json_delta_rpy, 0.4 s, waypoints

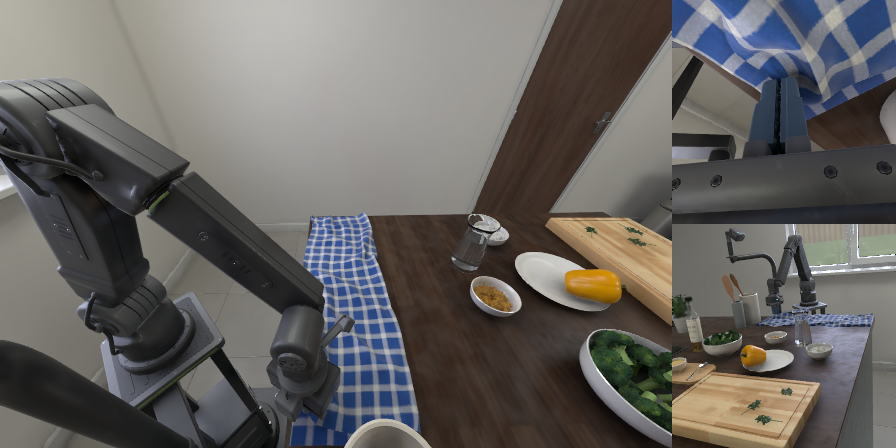R 147 -314 33, -3 -1 -100, 26 -97 0, 2. Camera 83 -440 492, 59 55 -59, 69 -73 0

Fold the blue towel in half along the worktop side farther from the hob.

{"arm": {"position": {"x": -19.0, "y": -2.8, "z": 6.3}, "rotation": {"roll": -1.1, "pitch": 4.7, "yaw": 17.1}, "grip": 0.00}}
